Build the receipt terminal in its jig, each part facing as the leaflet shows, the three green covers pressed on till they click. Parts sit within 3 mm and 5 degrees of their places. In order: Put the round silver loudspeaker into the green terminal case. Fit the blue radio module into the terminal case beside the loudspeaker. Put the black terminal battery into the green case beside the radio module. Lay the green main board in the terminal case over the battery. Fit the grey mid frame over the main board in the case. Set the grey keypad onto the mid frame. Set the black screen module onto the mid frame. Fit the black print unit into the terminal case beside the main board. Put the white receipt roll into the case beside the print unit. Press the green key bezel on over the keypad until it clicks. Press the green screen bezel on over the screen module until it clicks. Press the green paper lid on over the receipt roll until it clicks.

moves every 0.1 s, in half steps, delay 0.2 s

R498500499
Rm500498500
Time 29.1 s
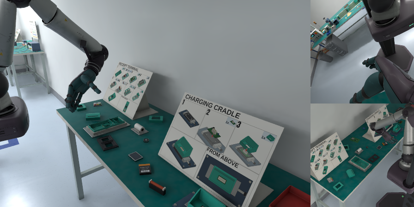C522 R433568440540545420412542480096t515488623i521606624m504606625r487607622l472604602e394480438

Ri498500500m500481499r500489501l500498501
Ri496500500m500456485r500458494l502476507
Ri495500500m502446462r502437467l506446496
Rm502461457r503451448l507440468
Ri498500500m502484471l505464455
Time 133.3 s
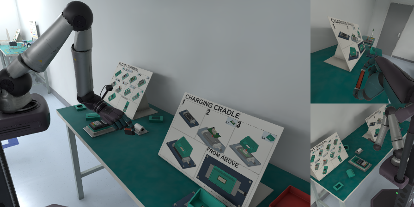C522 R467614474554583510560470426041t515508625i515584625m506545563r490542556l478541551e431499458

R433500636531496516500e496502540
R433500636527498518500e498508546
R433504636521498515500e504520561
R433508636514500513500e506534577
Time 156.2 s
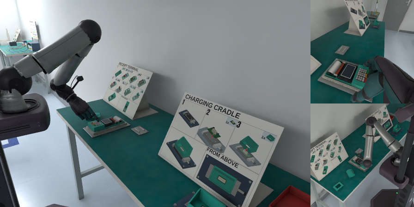C522 R416623521541585535561503421061t515495625i515599625m506543574r490541565l478539559e427514500

R420496633523494531500e494526533
R418498634517496526500
R420500633511498520500
R423502628502504506500
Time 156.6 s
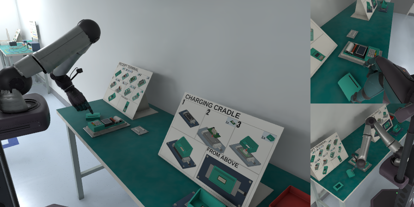C522 R400619547521584549561528426061t515495625i515599625m506543574r490540566l479539559e426515502

R426504619490508492500
R429508608480512478500
R437516596473514470500e369576614
R439528589472514464500e356592605
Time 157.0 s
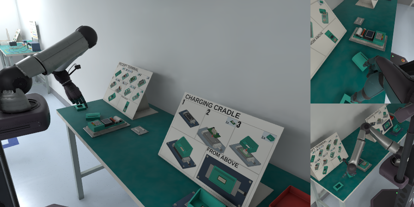C522 R386620570517585550558533425061t515495625i515599625m506543574r490540566l479539559e417522517

R445542579472514464500e344596589
R458554559480510472500e362580564
R474556536489508482500e397564540
R490540515497504490500e447542518
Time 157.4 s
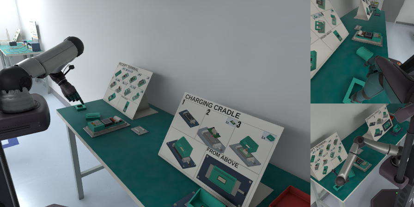C522 R376624586537587533555508417061t515495625i515599625m506543574r490540566l479539559e393537536

R497520505
hold
hold
hold
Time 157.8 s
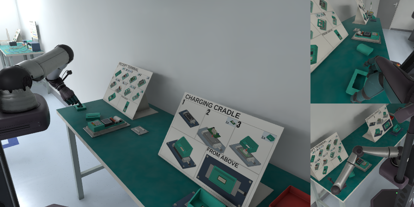C522 R373632590546585527552499415061t515495625i515599625m506543574r490540566l479539559e380545540

R500508500
R501518502
R500528500500498500500
R499530498t500504500i500495500
